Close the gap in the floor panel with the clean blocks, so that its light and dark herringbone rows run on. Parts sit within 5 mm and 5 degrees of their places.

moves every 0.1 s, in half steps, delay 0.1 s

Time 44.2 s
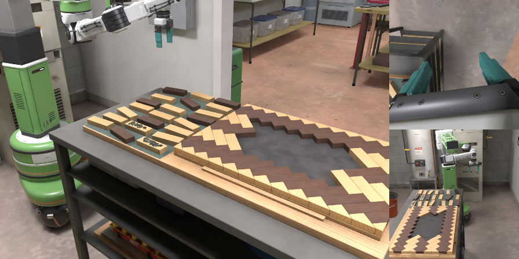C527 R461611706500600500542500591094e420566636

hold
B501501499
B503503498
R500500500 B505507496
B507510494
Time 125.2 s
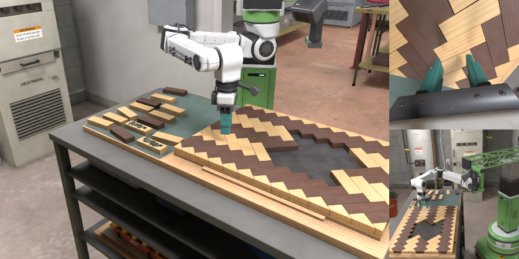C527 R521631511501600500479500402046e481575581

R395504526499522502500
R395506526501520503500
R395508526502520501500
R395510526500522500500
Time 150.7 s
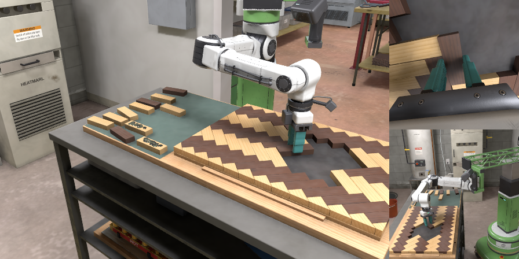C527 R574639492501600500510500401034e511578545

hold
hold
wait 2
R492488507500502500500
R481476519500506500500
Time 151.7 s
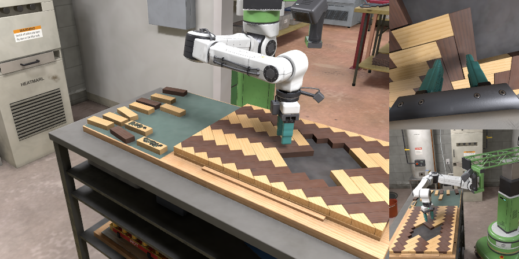C527 R565634501501600500502500400046e503575552

R416490580502520501500e428496588
R414492579502520501500
R415492577500520500500
R415494577500520500500
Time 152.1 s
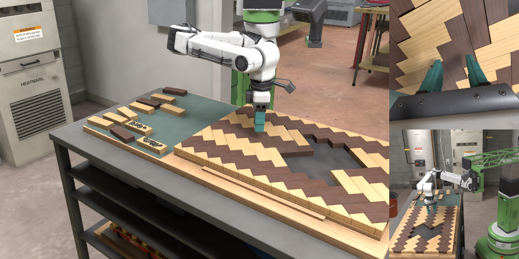C527 R548632517500600500488500401046e488573570

R417494578502520501500
R417496578502520501500
R417498578502520501500
R415498577500520500500
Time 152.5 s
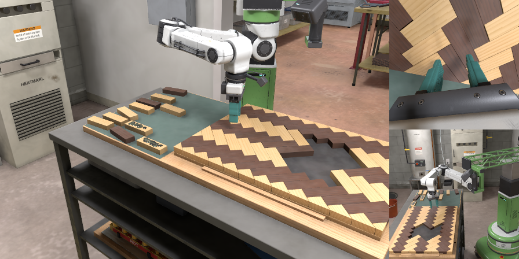C527 R530631533500600500474500403046e478572593

R415500577500520500500
R416502580502520501500
R417504578502520501500
R415504577500520500500
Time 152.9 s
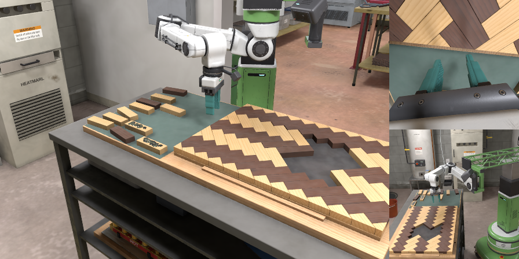C527 R512631549500600500460500408046e473573619

R415506577500522500500
R417506578502522501500
R417508578502520501500
R418508576500518500500
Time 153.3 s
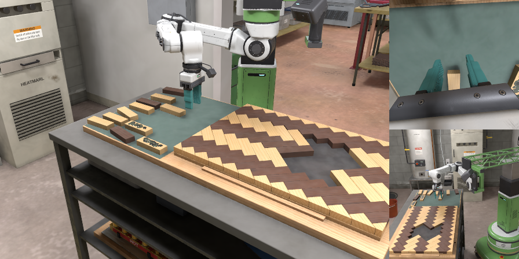C527 R495633565500600500447500415046e476576643

R424512570500518500500
R433516562502516501500
R451518544502512501500
R469516529500508500500
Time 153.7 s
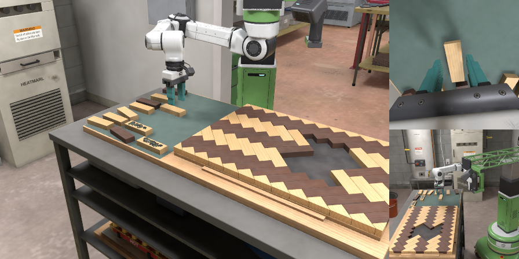C527 R480635579500600500437500422046e481579660

R486510513
hold
R500500500
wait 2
R498514499
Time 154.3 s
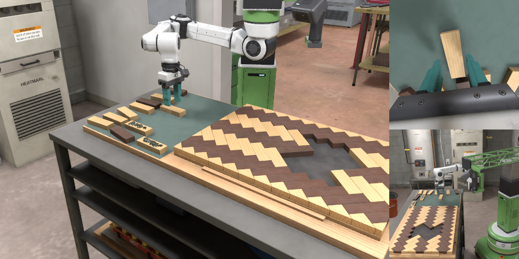C527 R477637581500600500435500424046e483581664

R498528499
R499530497
R500522500501502503500
hold
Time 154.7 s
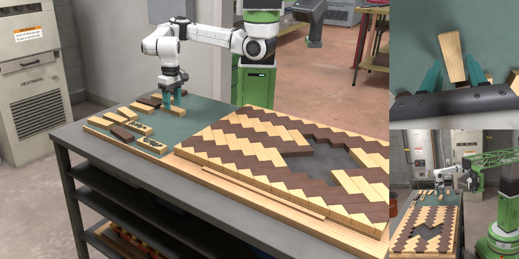C527 R476642581500600500435500424046e482583663

R500504500500500500500
R500500500
R500500500500500500480
hold
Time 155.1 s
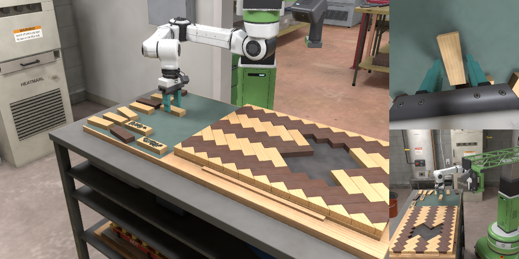C527 R476643581500600500435500424046e482584663

hold
hold
hold
hold
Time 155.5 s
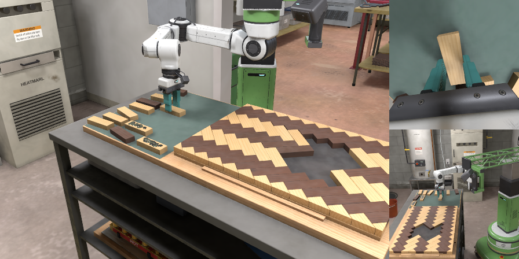C527 R476643581499600500435500424035e482584663

R500500500500500500491
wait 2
R503482499
R507464495
R524450485500504500500
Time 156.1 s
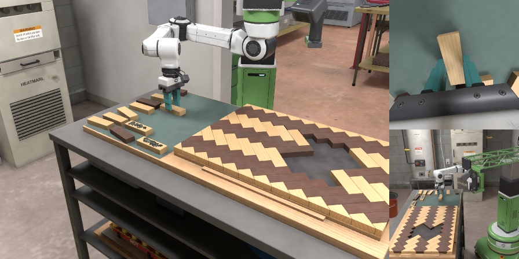C527 R477641581499600500435500424034e482583663

R542448473500508500500
R564456457500512500500
R578468444500514500500
R590482437500516500500
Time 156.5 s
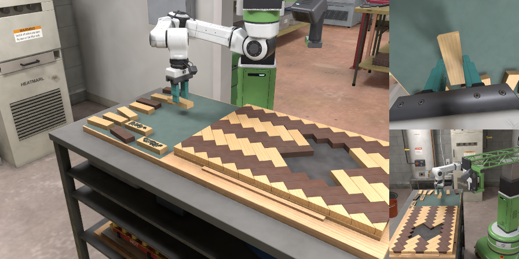C527 R487632574499600500430500429034e481576658

R597490434498518499500
R597494434498518499500
R597496434499518497500
R598496432501520498500
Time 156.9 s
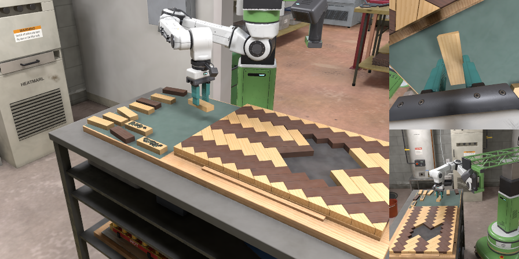C527 R506629561499600500421499438034e476570640

R598498432500520500500
R598498432498518499500
R597498434498518499500
R597498434498518499500
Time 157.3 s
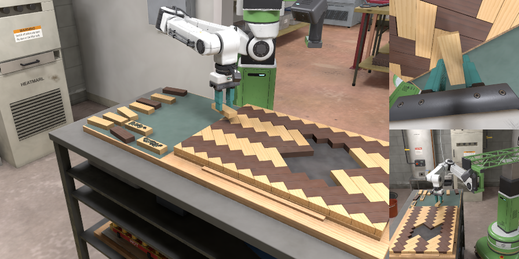C527 R527629547500600500414500449034e475565614

R597498434500518500500
R597500434500520500500
R598500432500520500500
R598502432498518499500e554512383
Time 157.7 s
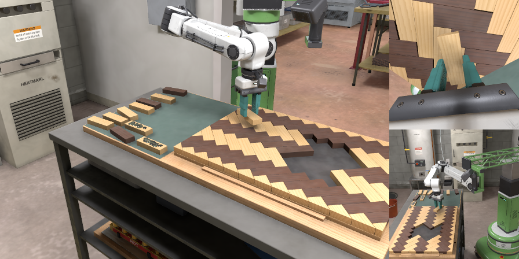C527 R547629533499600501408499462034e483561588

R597502434498518499500e556530387
R597504434498518499500
R597502434498518499500
R597504434498518499500
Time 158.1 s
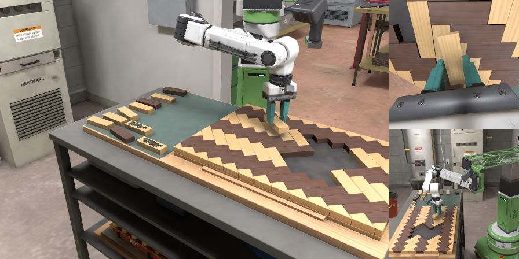C527 R568630519500600500403500474034e495564564

R594504435500518500500
R584508441500516500500
R571514452498512499500
R548516466498508499500
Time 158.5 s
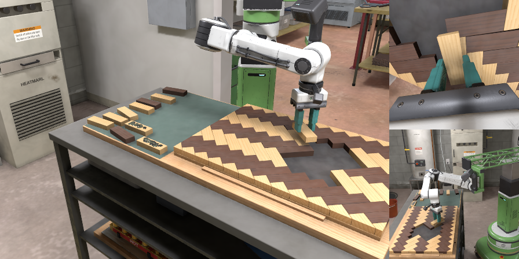C527 R586632507500600501401500486034e513564547

R529516479500506500500
R512508491
hold
R499498502498500499500
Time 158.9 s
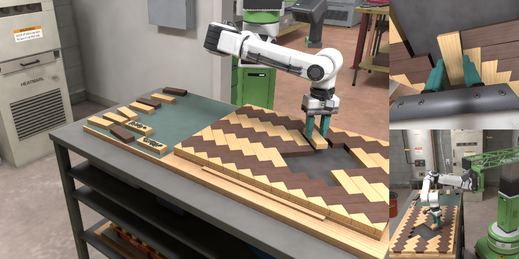C527 R592634503500600501401500490034e520567542

hold
hold
R498504499
R498508499
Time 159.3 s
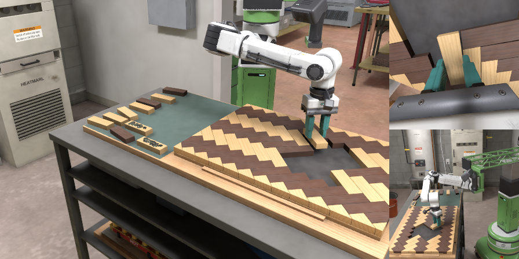C527 R592634503500600500401500490034e520566542

R497512501500502500500
R499516502
R498516504
R498514504
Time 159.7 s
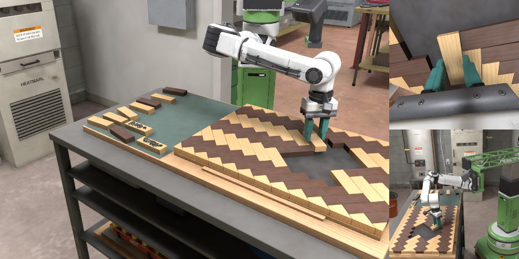C527 R592637503500600500400500490034e520568542

R499508502
R499504502500500500512
hold
R499500502
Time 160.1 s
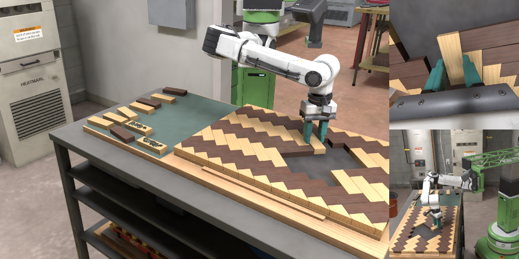C527 R591639503500600500400500490034e519569542

hold
R500500500
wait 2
R490486506500498500500
R477476513500496500495
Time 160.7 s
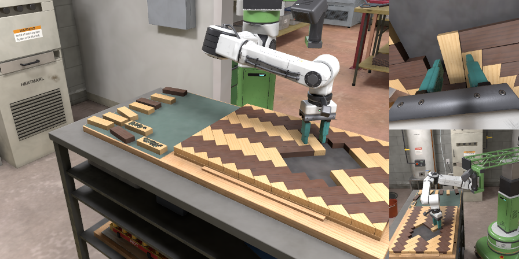C527 R591639503500600500400500490046e519569542

R454472527500492500500
R434480539502490501500
R416484550500486500500
R406490556500484500500
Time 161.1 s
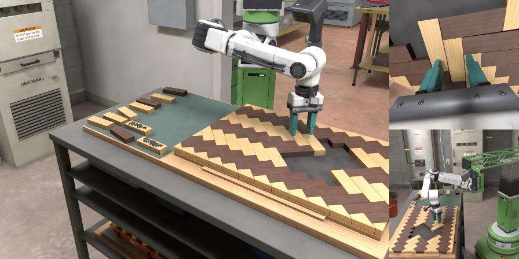C527 R580634509500600500401500484045e511566549

R401492558500484500500
R401492558502484501500
R401492558502484501500
R400494560502484501500
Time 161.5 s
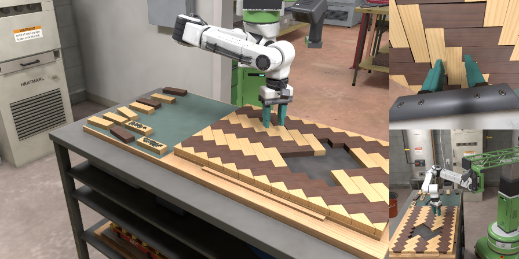C527 R560632521500600500404500473041e494564566

R400496560500484500500
R401494558500484500500
R401496558502484501500
R403496559502484501500
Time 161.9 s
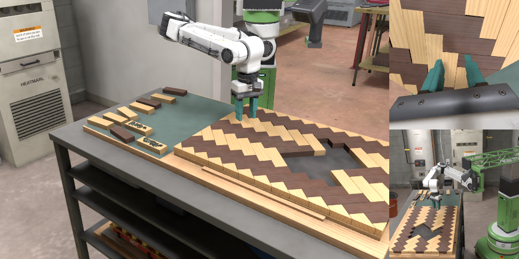C527 R539631533500600499408500462041e481566588

R403498559500484500500
R401498558500484500500
R401500558502484501500
R401500558502482501500
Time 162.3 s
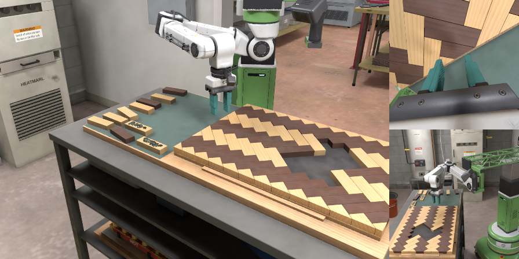C527 R518631545500600500413500451041e475569613

R401500558500482500500
R401502558500484500500
R401502558502484501500
R401504558501484503500
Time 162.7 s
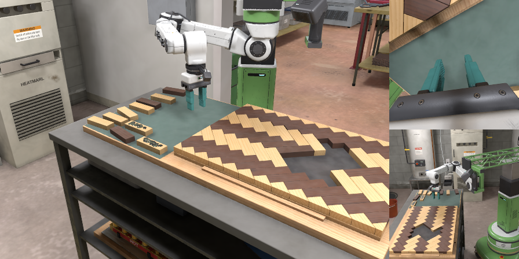C527 R497631557500600500419500441041e474573635

R400504560499484502500
R400504560500484500500
R401506558500482500500
R401508558502482501500
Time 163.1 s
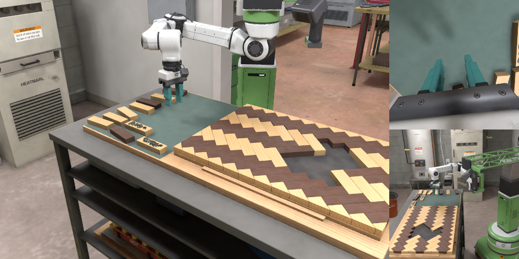C527 R476632569500600500427500432041e478577651

R403506559502484501500
R403506557500484500500
R411510552499484502500
R421514546501486503500
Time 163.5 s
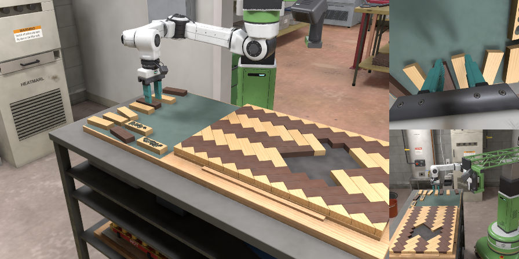C527 R456634581501600500435500424041e481580659

R444516533501490503500
R464516521
R484510509500498500500
R495502502
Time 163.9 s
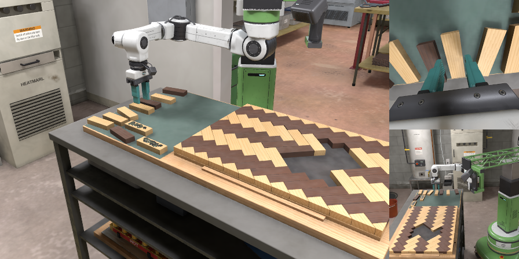C527 R445637587500600500440500420041e482583661

hold
hold
R501512498
R501524498
R501528498500502500500
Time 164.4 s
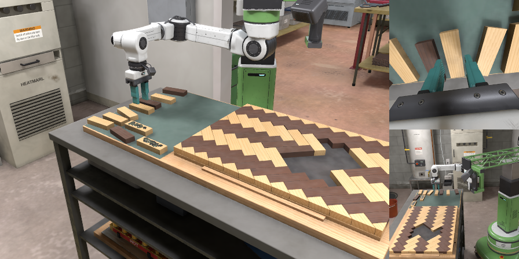C527 R445638587500600500440500420041e481583661

R500522500
R500514500
R500506500
hold
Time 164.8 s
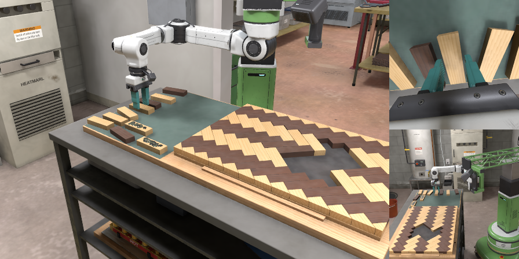C527 R445643587500600500440500420041e481586661

R500500500500500500485
hold
hold
R502500501
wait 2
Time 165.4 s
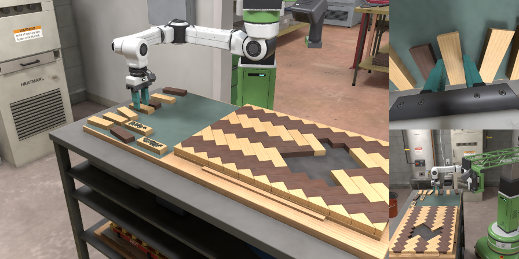C527 R445643587500600500440500420035e481586661

R500500500
R500500500500500500491
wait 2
R501482498
R506464494
R520450484499504502500
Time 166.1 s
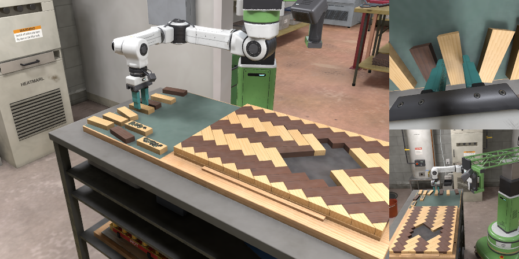C527 R445642587500600500440500420034e481585661

R535448469500506500500
R553454451500510500500e491478475
R565468437500512500500
R577482428500514500500
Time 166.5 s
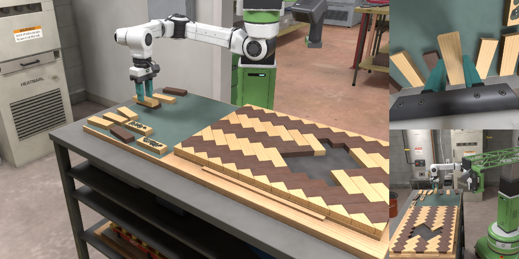C527 R452632581499600500436500423034e480580658

R579492424501516498500
R582496424500516500500
R582496424498516499500
R582496424498516499500
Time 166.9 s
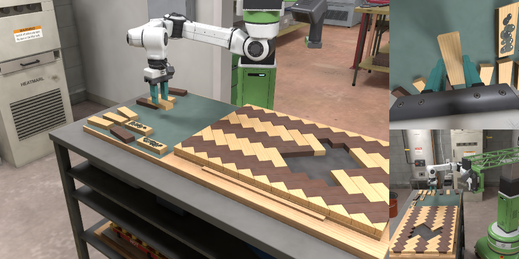C527 R468630566499600500428500430034e477577647

R582496424500516500500
R582498424500516500500
R582498424498516499500
R582498424498516499500
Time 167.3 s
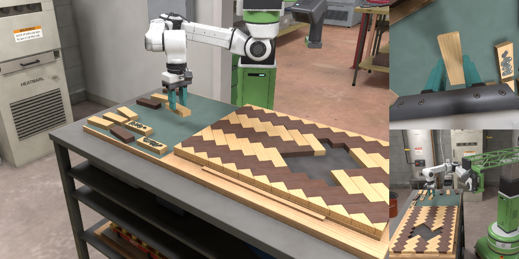C527 R485629550499600500421499439034e474574631

R582496424500516500500
R582498424500516500500
R582500424500516500500
R582500424498514499500
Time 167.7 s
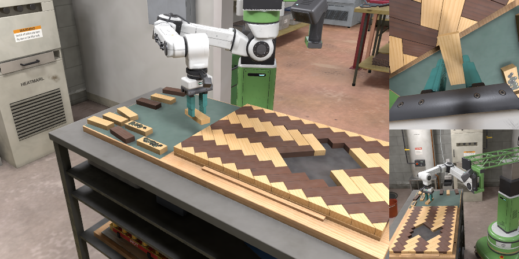C527 R503629534499600500414500449034e474571611

R580500423498514499500
R580500423498516499500
R582500424500516500500
R582500424500516500500
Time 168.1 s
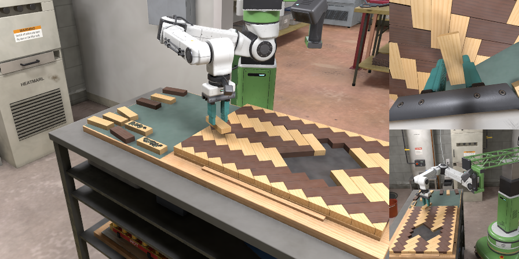C527 R520629518500600500409500459034e479570590

R582502424500516500500
R581502425498516499500
R582502424498516499500
R582502424500516500500
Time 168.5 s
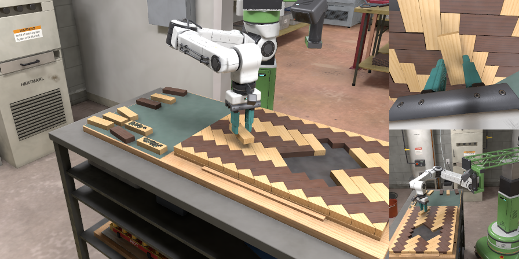C527 R537630502500600501405500469034e489569570

R582504424500516500500
R581502425497514501500
R578504426497514501500
R572508434500514500500
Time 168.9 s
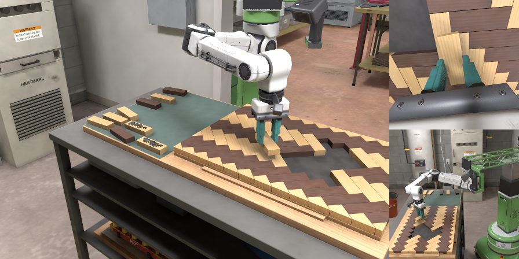C527 R554630487500600501402500481034e504570552

R560512444500512500500
R540514460498508499500
R524514477
R509510491500502500500
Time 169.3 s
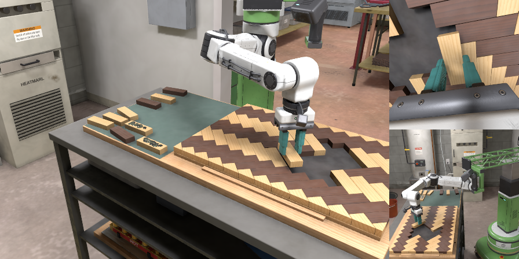C527 R567633475500600501401500489034e518573541

R504504497
hold
hold
hold
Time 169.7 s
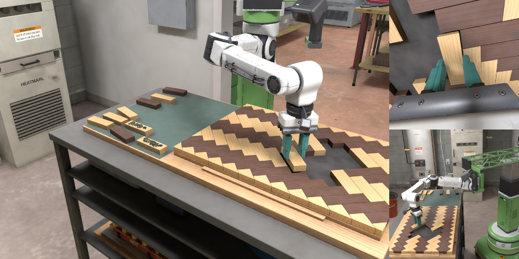C527 R568634474500600501401500490034e520574540

hold
R499498502
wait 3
R498500499497500501500
R498504499497502501500
R498512499
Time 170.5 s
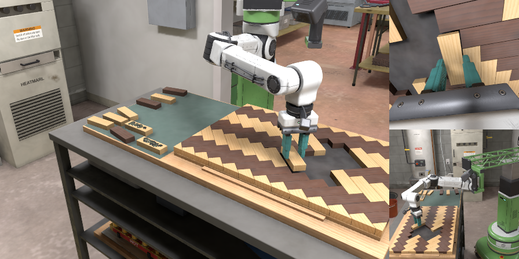C527 R568634474500600500401500490034e520574541

R498518499
R497518501
R497514501
R497510501
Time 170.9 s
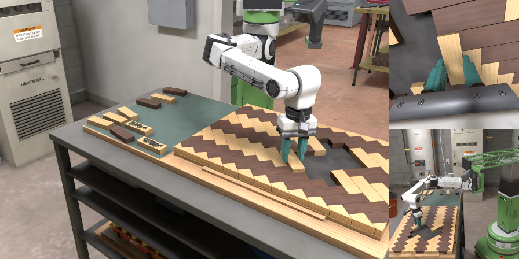C527 R568637473500600499400500490034e519576540

R498506499500500500512
hold
hold
hold
